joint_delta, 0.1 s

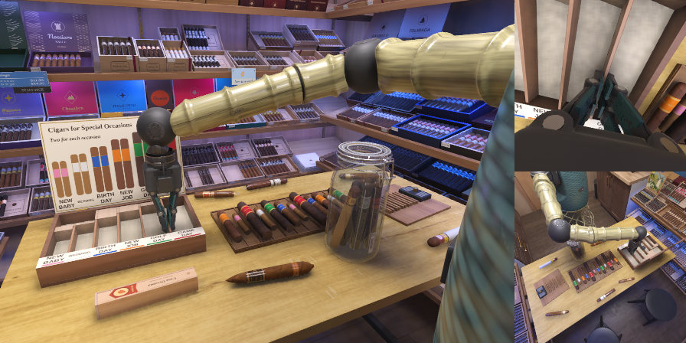R joints 89 28 75 87 91 74 -103, 811 -54 798, -1 0 -100, -31 -95 0, 4. Torso joints 631. Base. Camera 156 228 1189, 70 -62 -36, -66 -75 1

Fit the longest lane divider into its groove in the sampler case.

R499499497503492495506496 B500500500
